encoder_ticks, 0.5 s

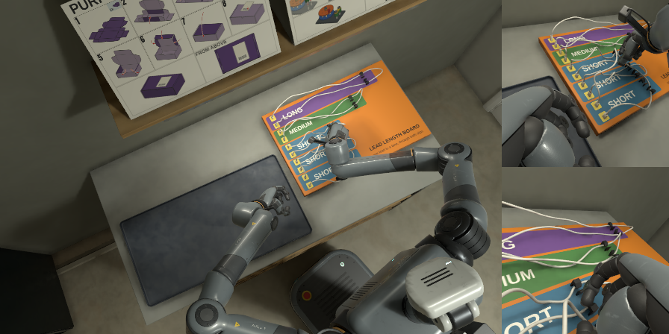R joints 31 56 -62 102 19 -84 133, 567 -298 62, 18 8 -98, 36 -93 -1, 7, tips 17 30 108, 25 63 109, 6 44 74, -13 40 67. L joints 83 60 -101 114 109 -26 42, 457 5 165, -59 -42 -69, -79 48 38, 10, tips 17 -28 108, 26 -65 109, 6 -44 75, -13 -40 66. Torso joints 760. Base. Camera 286 218 1508, 25 -14 -96, -63 -77 -5
2402,2686,1337,3210,2267,1089,3561,7,17,30,108,25,63,109,6,44,74,-13,40,67,2991,2727,897,3350,3293,1750,2530,10,17,-28,108,26,-65,109,6,-44,75,-13,-40,66,760,0,0,2048

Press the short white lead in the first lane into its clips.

2401,2676,1333,3193,2260,1099,3562,6,17,30,108,25,63,109,6,44,75,-13,41,67,2991,2727,897,3350,3293,1750,2530,10,17,-28,108,25,-65,109,6,-44,75,-13,-40,66,760,0,0,2048
